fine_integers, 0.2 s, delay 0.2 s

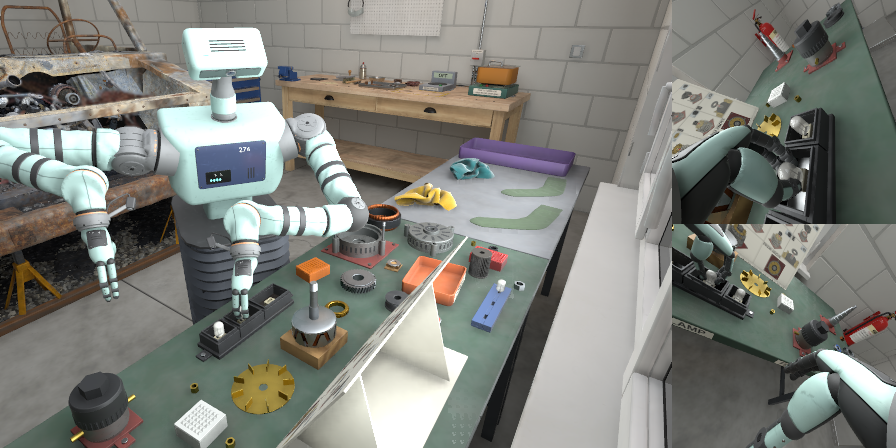R 372 -320 115, -12 0 -99, 99 0 -12, 81, tips 13 -10 103, 18 89 104, 3 90 105. L 494 -79 43, 5 -1 -100, -96 27 -5, 10, tips 12 -28 104, 22 -51 105, 5 -51 105. Base. Camera 1235 -213 606, -81 39 -43, 43 90 1
37184,-32038,11469,-21574,-21619,1285,8060,1263,-1036,10329,1783,8899,10428,339,8962,10528,49431,-7860,4297,-18745,24846,-585,1005,1216,-2833,10371,2167,-5086,10457,516,-5111,10522,0,0,0

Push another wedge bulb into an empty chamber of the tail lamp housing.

37425,-32078,11368,-21559,-21599,1312,8060,1258,-1031,10331,1785,8896,10429,337,8961,10529,49488,-7847,3294,-18778,24933,-418,47,1763,-6188,8584,1740,-3462,9786,395,-3258,9586,8,-5,-3
